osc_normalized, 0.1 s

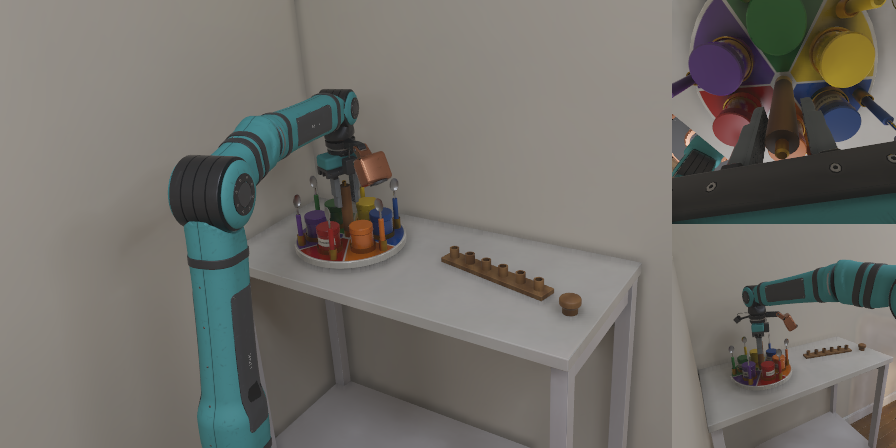R 628 -269 976, 0 0 -100, 46 -89 -1, 35. Base. Camera -1040 -204 1690, 91 -2 -42, -7 -99 -11

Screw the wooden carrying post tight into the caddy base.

[0.001, 0.003, 0.003, -0.001, -0.001, 0.319, 0.36, 0.000, 0.000, 0.000]
